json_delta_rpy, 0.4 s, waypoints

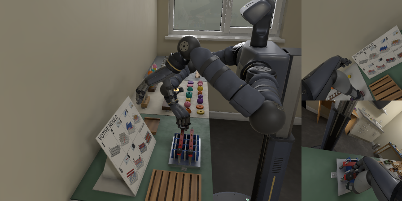R 370 -9 90, -1 -1 -100, -82 57 0, 18, tips 15 23 125, 15 70 126, 6 44 74, -10 40 66, -21 39 60. L 449 399 426, 0 0 -100, -100 0 0, 96, tips 15 12 123, 21 -106 124, 4 -106 125, -13 -107 122, -28 -104 102. Base. Camera 319 1250 813, 16 -90 -41, -98 -17 -1

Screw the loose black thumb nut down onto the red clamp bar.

{"right": {"position": {"x": 0.5, "y": -0.9, "z": -0.1}, "rotation": {"roll": -0.1, "pitch": -0.1, "yaw": -0.2}, "grip": 0.00, "thumb": {"thumb_x": 1.2, "thumb_y": 11.1, "thumb_z": -1.9}, "index": {"index_x": 2.0, "index_y": -13.4, "index_z": -2.6}, "middle": {"middle_x": 0.0, "middle_y": 0.1, "middle_z": -1.9}, "ring": {"ring_x": 0.0, "ring_y": 0.0, "ring_z": -2.0}, "little": {"little_x": 0.0, "little_y": 0.0, "little_z": -2.0}}, "left": {"position": {"x": 0.1, "y": 0.0, "z": -0.1}}, "base": {"forward": -0.2, "left": 0.0, "turn_left": 0.0}}
